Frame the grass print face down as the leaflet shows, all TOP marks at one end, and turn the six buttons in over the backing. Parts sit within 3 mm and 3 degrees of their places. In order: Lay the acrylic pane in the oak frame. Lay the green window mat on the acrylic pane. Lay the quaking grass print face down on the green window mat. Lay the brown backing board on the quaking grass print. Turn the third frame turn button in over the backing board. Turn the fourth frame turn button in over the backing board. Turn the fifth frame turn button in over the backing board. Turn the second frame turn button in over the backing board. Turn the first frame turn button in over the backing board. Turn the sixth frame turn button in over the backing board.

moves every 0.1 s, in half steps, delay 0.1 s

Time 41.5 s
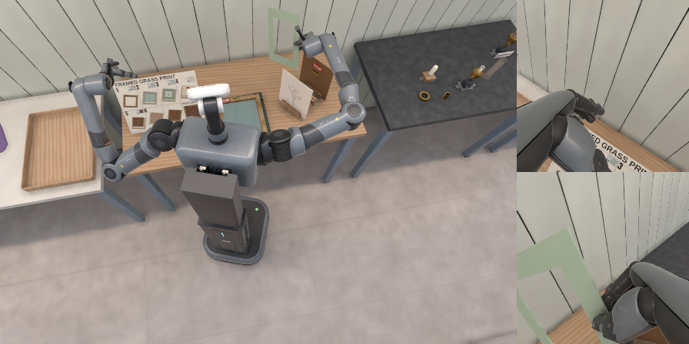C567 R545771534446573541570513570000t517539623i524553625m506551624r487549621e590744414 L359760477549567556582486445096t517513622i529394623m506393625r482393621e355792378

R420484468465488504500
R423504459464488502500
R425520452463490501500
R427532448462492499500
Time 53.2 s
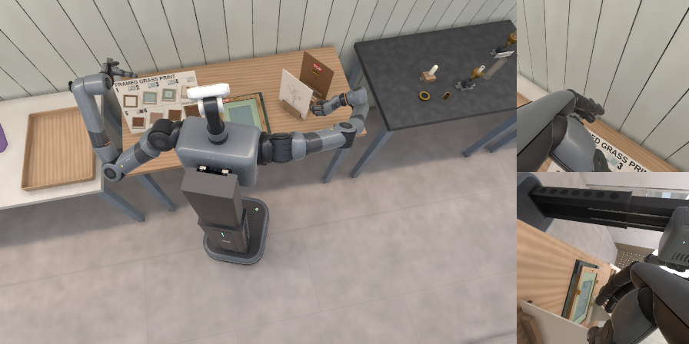C567 R577833487437554556435503424030t517524623i526570624m506570625r485570621e589771408 L359760478549567556582486445096t517513622i529394624m506393625r482393621e355792379

hold
hold
R490510510t500503500i500499500m500497500r500497500
R480522520t500505500i500497500m500495500r500495500
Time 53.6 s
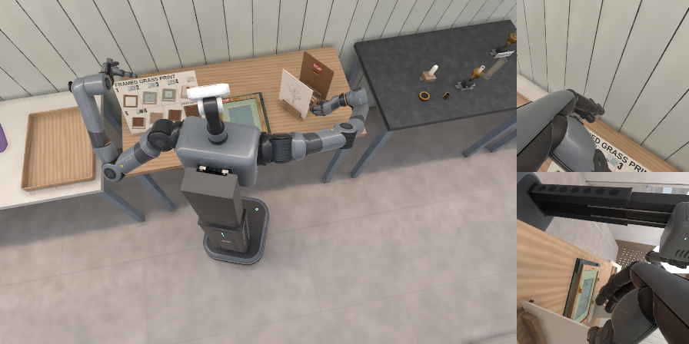C567 R577833487438555556434503425030t517524623i526570624m506570625r485570621e589771407 L359760477549567556582486445096t517513622i529394623m506393625r482393621e355792379

R475530527t500505500m500495500r500495500
R474530528t500504500i500497500m500494499r500494500
R472530529501500502500t500503500i500497500m500495499r500494500
R471530528t500503500i500497500m500495500r500494500
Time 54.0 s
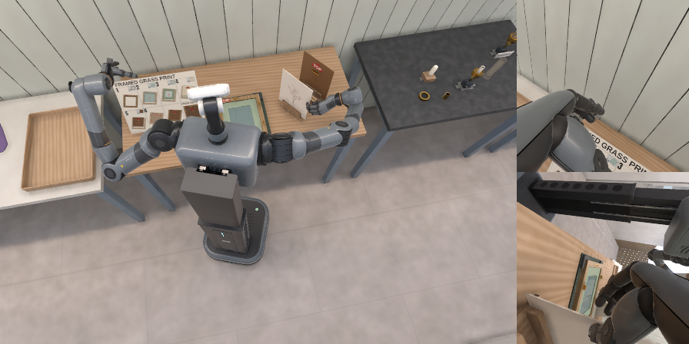C567 R571839493438555556434503425019t517529623i525566624m506563624r486564621e584777415 L359760478549567556582486445096t517513622i529394623m506393625r482393621e355792379

R474526525t500504500i500497500m500496500r501494500
R477520520t500504500i500497500m500496500r501494500
R487510510t500504500i500497500m500495500r501494500
R497502502t500504500i500497500m500496500r501494500
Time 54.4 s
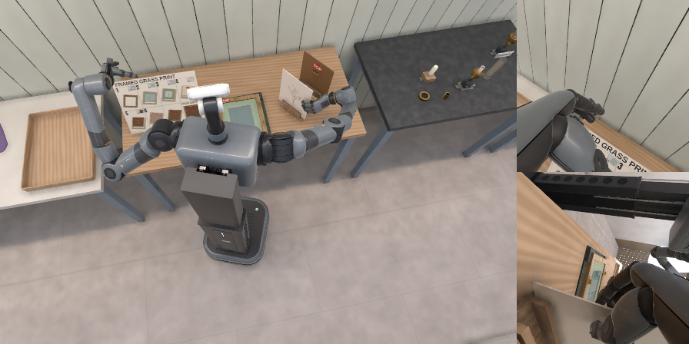C567 R567844498437554556434503425012t517532623i525563624m506559624r487557621e580780419 L359760477549567556582486445096t517513622i529394623m506393625r482393621e355792379

Rt500504500i500497500m500496500
Rt500504500i500496500m500495500
Rt500504500r500499499
R501500502t500504500i500496500m500500499
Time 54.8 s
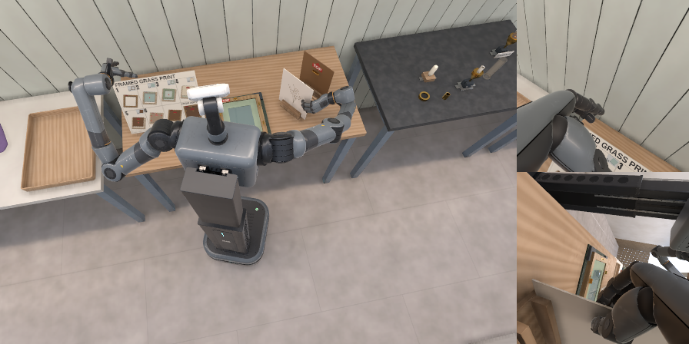C567 R566844498438554556434503425003t517537623i525560624m506554625r487552622e580780419 L359760477549567556582486445096t517513622i529394623m506393625r482393621e355792379

Rt500499500i500496500m500501499
R501498502i500496500
R501480502t500502500i500501500m500499500
R502460503t501514495i500495497m500496498r500498499
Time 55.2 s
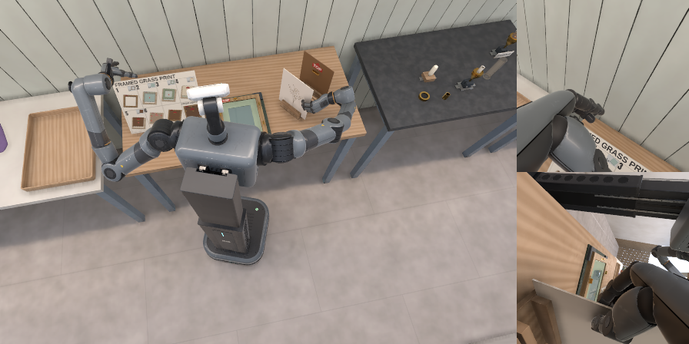C567 R566844498438554556434503425002t517537624i524556625m506555625r487553621e580779419 L359760477549567556582486445096t517513622i529394623m506393625r482393621e355792379

R502442503t503526490i499488495m500492497r500496498
R500434503499502498500t504531485i499483493m500490495r500495498
R483430498493508490500i499484493m500490495r500494497
R460430493485514484500i499484493m500490495
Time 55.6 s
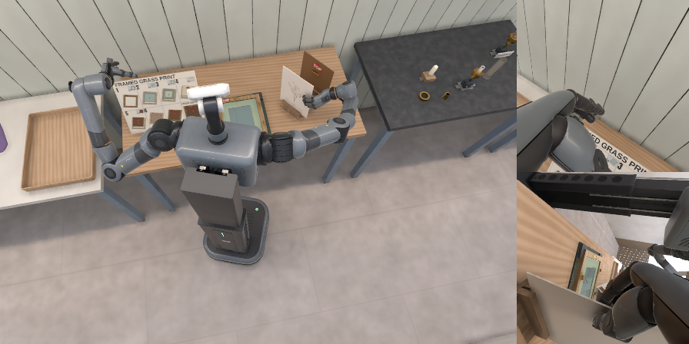C567 R567833499439555557434503425000t517541623i524556624m506554625r487553621e585774416 L359760478549567556582486445096t517513622i529394623m506393625r482393621e355792379

R439432489481520479500
R427440488480522477500r500496498e526432465
R421448490480520475500
R421454493480520475500
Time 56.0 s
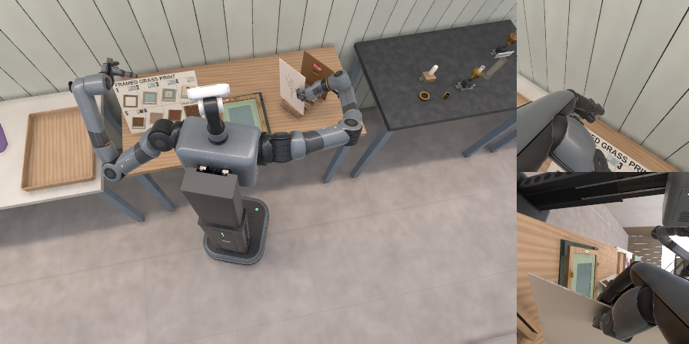C567 R556820497456570556425505434000t517541623i524555624m506554624r487551620e592760406 L359759477549567556582486445096t517513622i529394623m506393625r482393621e356792378

R421460493479520476500
R423464491479520476500
R421470493480520475500
R422474494480520475500
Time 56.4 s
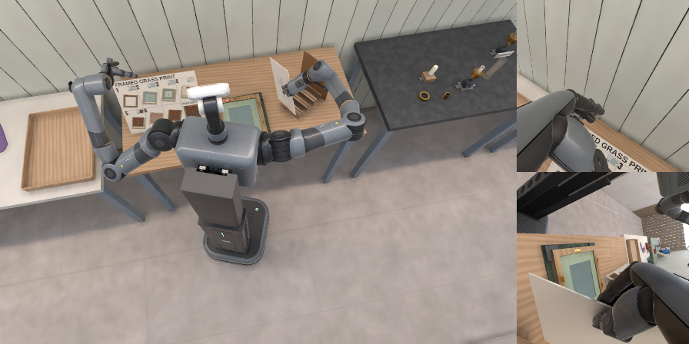C567 R537811495482586547416511447000t517541623i524556624m506554624r487551620e592749410 L359760478549567556582486445096t517513622i529394623m506393625r482393621e356792378

R421480495480520475500
R421484495480520475500
R422490494479520473500
R422492494479518473500
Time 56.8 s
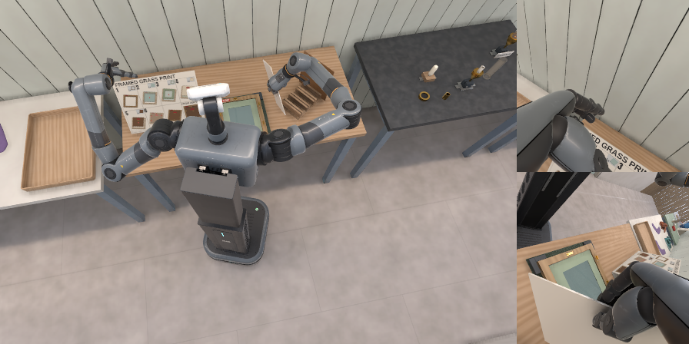C567 R521807494505594534412521457000t517541623i524556624m506554624r487551620e585745423 L359760477549567556582486445096t517513622i529394623m506393625r482393621e356792378

R422498494480518475500
R422502494480520475500e434478571
R422506494479520473500e424480571
R424510496479520473500
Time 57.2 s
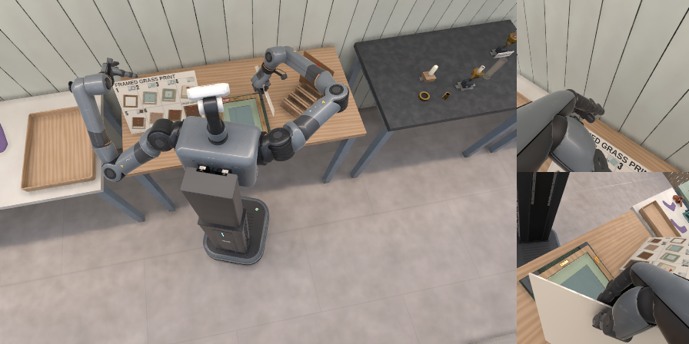C567 R507808493525595519412530464000t517541623i524556624m506554624r487551620e575742435 L359760477549567556582486445096t517513622i529394623m506393625r482393621e355792379

R425516495480520475500
R427522493480518475500
R427526493480518475500
R427532493480520475500
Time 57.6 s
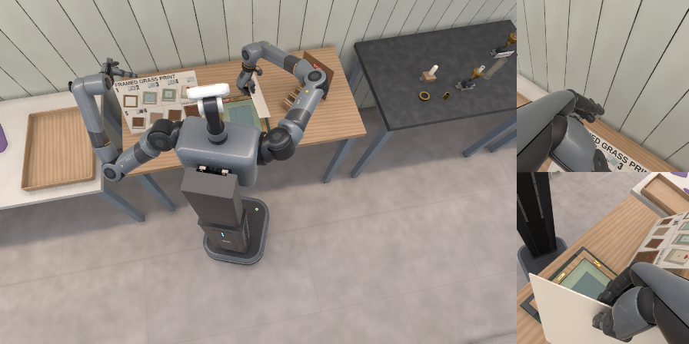C567 R491811491544590499414542471000t517541623i524556624m506554624r487551620e556741450 L359760478549567556582486445096t517513622i529394623m506393625r482393621e355792379

R430538494480520475500
R435544494482520476500
R441550495480520477500
R451552495481518479500i499483492r500497499
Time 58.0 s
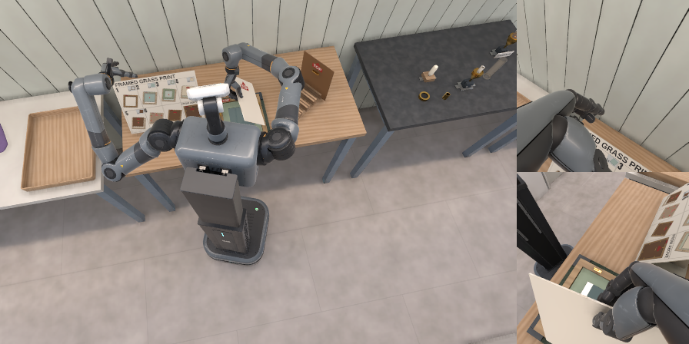C567 R476819489558578477419554476000t517541623i524556624m506554624r487551620e533748457 L359760478549567556582486445096t517513622i529394623m506393625r482393621e355792379

R468546497487514483500
R484534499490510487500
R496518498495506494500
R502506499
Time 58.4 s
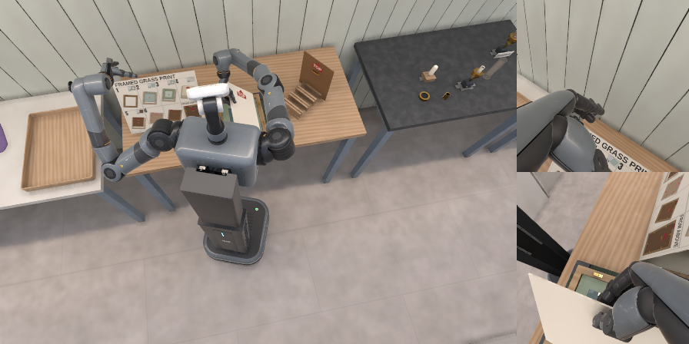C567 R469828488564566461424561477000t517541623i524555624m506554624r487552621e514758456 L359760478549567556582486445096t517513622i529394623m506393625r482393621e355792379

R501502502
hold
hold
R505512506502498499500
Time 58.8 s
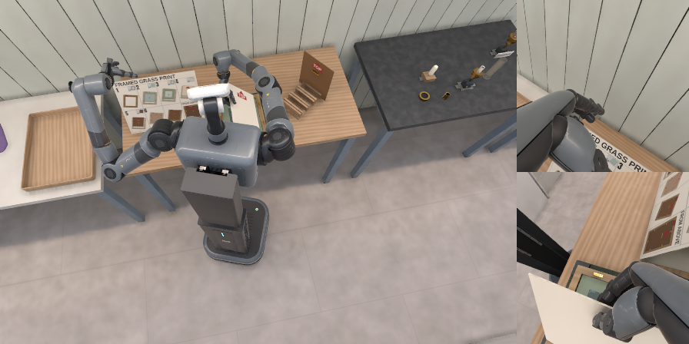C567 R469829488564565460424561478000t517541623i524555624m506554624r487552621e513759456 L359760477549567556582486445096t517513622i529394623m506393625r482393621e355792379

R508526514500496500500
R508532514500496500500
R509530511500496500500
R506526505
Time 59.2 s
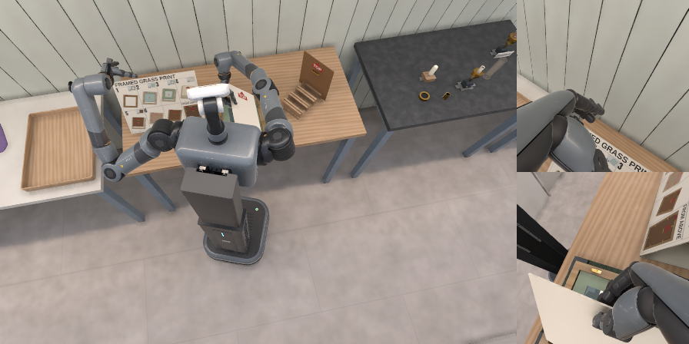C567 R470834491566565462425562476000t517541623i524555624m506554624r487552621e508764454 L359760478549567556582486445096t517513622i529394623m506393625r482393621e355792379

R503518498
R501510494
R504506495499500498500
R503508500496500498500
